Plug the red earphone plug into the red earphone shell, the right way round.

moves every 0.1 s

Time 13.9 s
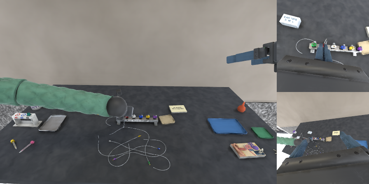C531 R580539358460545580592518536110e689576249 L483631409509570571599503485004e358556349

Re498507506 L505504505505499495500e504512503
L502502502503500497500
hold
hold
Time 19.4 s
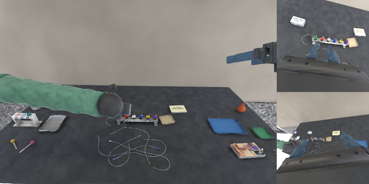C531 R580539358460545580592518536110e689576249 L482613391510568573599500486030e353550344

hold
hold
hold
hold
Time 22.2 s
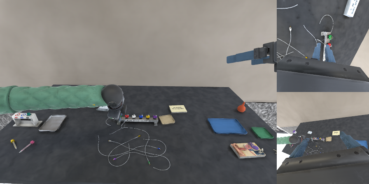C531 R580539358460545580592518536110e689576249 L476627397504590544518456588016e352570343

L499506501495485489500e500507499
L500506501495485490500e500506500
L500506501495484489500e500509499
L500505501495485489500
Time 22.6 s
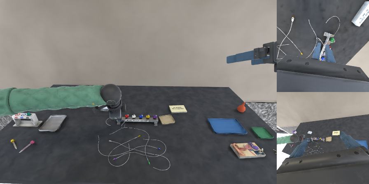C531 R580539358460545580592518536110e689576249 L477631398508592539491462592016e351572342

L500505501495485489500
L500506502496485489500
L501506501496485489500
L500506501495485490500
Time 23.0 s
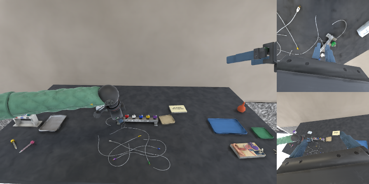C531 R580539358460545580592518536110e689576249 L477634399515593535466472590016e349576340

L500505501495485490500
L501505502495484489500
L502506501495484489500
L501506501495485489500
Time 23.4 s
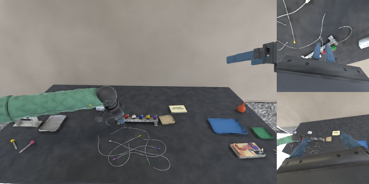C531 R580539358460545580592518536110e689576249 L478636400521593531443486581016e348580338

L501505501496485489500
L502506502496485490500e499508498
L503510503497489492500e503508501
L503514504498493495500
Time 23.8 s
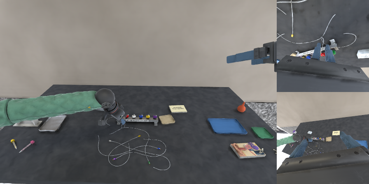C531 R580539358460545580592518536110e689576249 L479640401527591531428498569016e347583337

L503514504
L503510504500499499500
L502505502
L500501500
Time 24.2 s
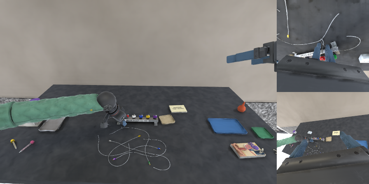C531 R580539358460545580592518536110e689576249 L480644402528591531426500568016e348585337

hold
L499498499500500500484
hold
hold
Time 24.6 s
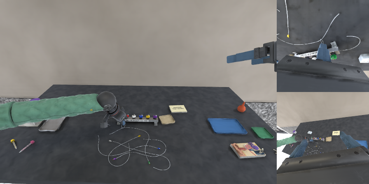C531 R580539358460545580592518536110e689576249 L480644403528591531427500568000e348586337

hold
hold
hold
L504496499
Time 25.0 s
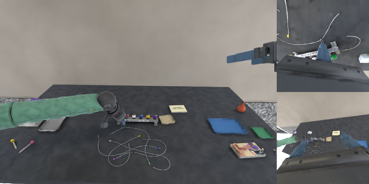C531 R580539358460545580592518536110e689576249 L480644403528591531426500568000e348586337

L510493499
L515489500
L518484501
L517477501
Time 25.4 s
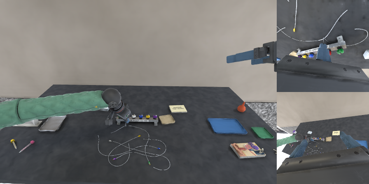C531 R580539358460545580592518536110e689576249 L487639403528591531427500568000e353585341

L512471502
L507467502e508487510
L503465502
L500465501
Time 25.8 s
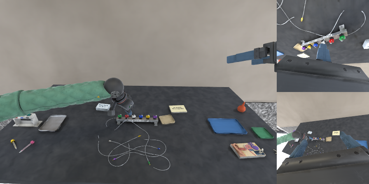C531 R580539358460545580592518536110e689576249 L490626404528591531426500568000e355580344

L498465500
L496465498
L494466496
L490471492
